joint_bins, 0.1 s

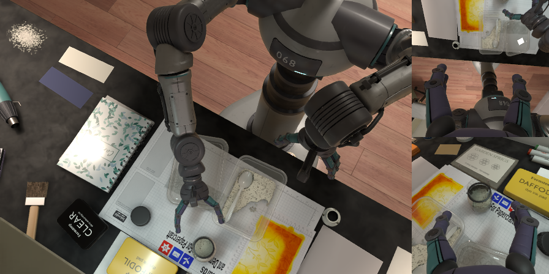R joints 116 7 33 80 41 1 6, 494 -2 834, 59 51 -63, 65 -76 0, 80, tips 0 -46 96, 8 45 97, -8 45 97. L joints 153 7 36 62 -21 -99 118, 342 109 1071, 0 0 -100, 0 -100 0, 83, tips 0 50 96, 8 -49 97, -8 -49 97. Torso joints 200. Camera 598 76 1718, -29 -18 -94, -51 86 0

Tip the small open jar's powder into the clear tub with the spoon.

128 128 128 128 128 128 128 244 128 128 128 128 128 128 128 128 128 128 128 128 128 128 128 128 255 128 128 128 128 128 128 128 128 128 128
